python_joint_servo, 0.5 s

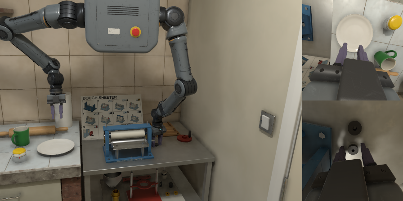R joints -16 15 -19 74 -14 -53 5, 237 -233 4, 0 0 -100, 49 -87 0, 46. L joints 60 73 -119 122 -51 -24 -43, 141 349 235, -26 -3 -97, -13 99 0, 32. Torso joints 764. Base. Camera -1299 46 761, 95 -14 -29, -14 -99 4
right.servo_j([-0.273, 0.260, -0.331, 1.289, -0.251, -0.927, 0.079])
right.gripper.move(0.046)
left.servo_j([1.040, 1.282, -2.076, 2.122, -0.895, -0.418, -0.749])
left.gripper.move(0.032)
torso.move(0.764)
base.move(0.000, 0.000, 0.000)

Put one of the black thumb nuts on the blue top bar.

right.servo_j([-0.288, 0.264, -0.321, 1.326, -0.261, -0.948, 0.084])
right.gripper.move(0.000)
